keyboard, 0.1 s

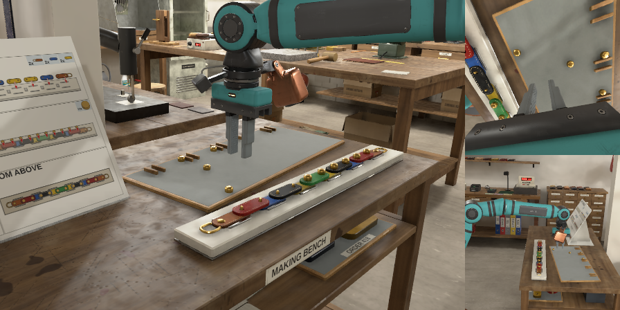R 20 268 835, 0 100 0, -73 0 68, 25. Camera 333, 1 32 95, 100 -2 0

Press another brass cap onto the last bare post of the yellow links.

> a12 f3 w6
